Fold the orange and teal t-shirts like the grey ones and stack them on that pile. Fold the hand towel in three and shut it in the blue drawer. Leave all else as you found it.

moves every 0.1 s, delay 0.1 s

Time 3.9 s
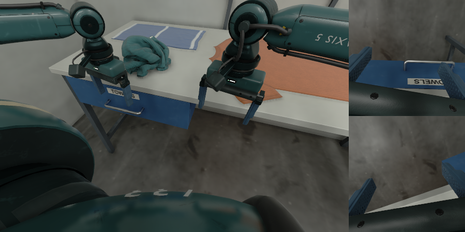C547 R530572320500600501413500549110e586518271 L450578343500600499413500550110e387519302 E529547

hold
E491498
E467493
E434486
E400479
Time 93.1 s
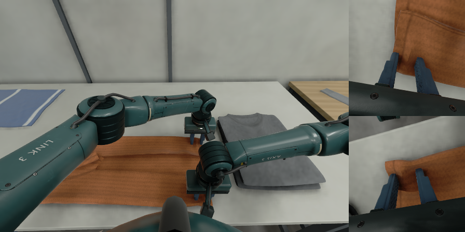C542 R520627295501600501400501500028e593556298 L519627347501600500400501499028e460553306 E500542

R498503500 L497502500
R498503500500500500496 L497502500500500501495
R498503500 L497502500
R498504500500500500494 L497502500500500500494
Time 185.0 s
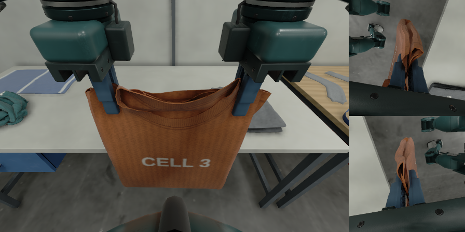C542 R523539295500600502501502400007e595502287 L472539294500600502499498600007e401501287 E500542

R500500480 L500500481
L500500494
hold
hold
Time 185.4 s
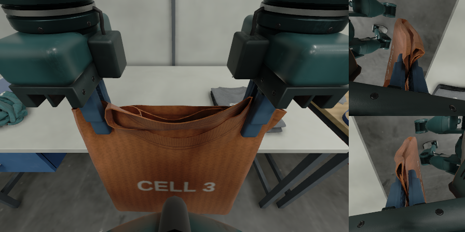C542 R523539286500600501501501400007e596500286 L472539286500600501499499600007e400499286 E500542

hold
hold
hold
hold
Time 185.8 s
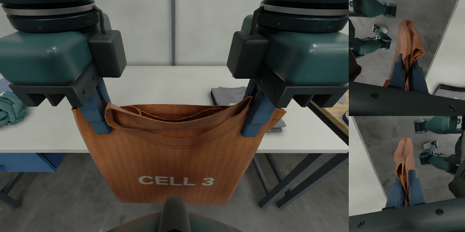C542 R523539286500600500501500400007e596500286 L472539286500600500499500600007e400499286 E500542

hold
hold
B502497500
B505494500
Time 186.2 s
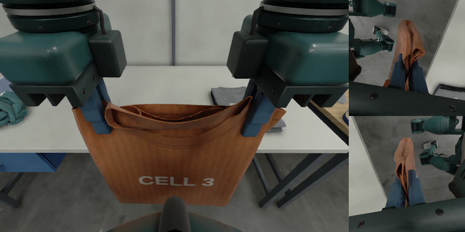C542 R523539286500600500501500400007e596500286 L472539286500600500499500600007e400499286 E500542

R501500500 B509490500
B512487500
B515483500
B517480501
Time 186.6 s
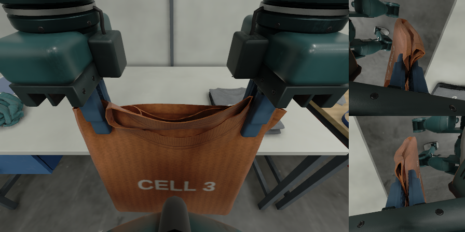C542 R523539286500600500501500400007e596500286 L472539286500600500499500600007e400499286 E500542

B520476501
B523473500
B525471500
B527469500
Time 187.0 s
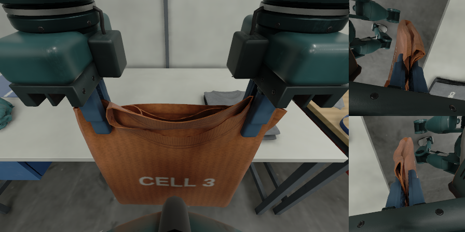C542 R523539286500600500501500400007e596500286 L472539286500600500499500600007e400499286 E500542

B529467501
B531465501
B532463501
B532462500
